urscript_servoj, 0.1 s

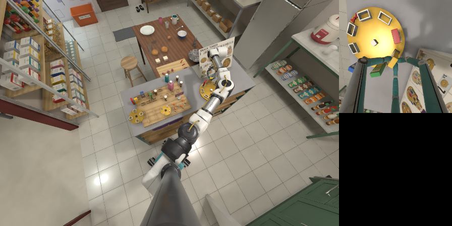R joints 84 95 -93 52 94 -86 0, 195 -908 95, -7 1 -100, 73 -68 -6, 11, tips 0 -19 199, 6 5 198, -8 5 198. Torso joints 402. Base. Head -50 68. Camera 23 -58 1041, 24 -28 -93, -76 -65 0
servoj([1.4668, 1.6510, -1.6159, 0.9004, 1.6340, -1.5012, 0.0011])
rq_move(239)
set_thumb([0.000, -0.019, 0.199])
set_index([0.006, 0.005, 0.198])
set_middle([-0.008, 0.005, 0.198])
set_torso([0.402])
set_base([0.000, 0.000, 0.0000])
set_head([-0.8649, 1.1857])

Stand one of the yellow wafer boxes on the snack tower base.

servoj([1.4624, 1.6511, -1.6214, 0.9003, 1.6416, -1.4929, 0.0009])
rq_move(255)
set_thumb([0.000, -0.005, 0.195])
set_index([0.005, -0.005, 0.196])
set_middle([-0.008, -0.003, 0.197])
set_base([0.000, 0.000, 0.0001])
set_head([-0.8639, 1.1859])
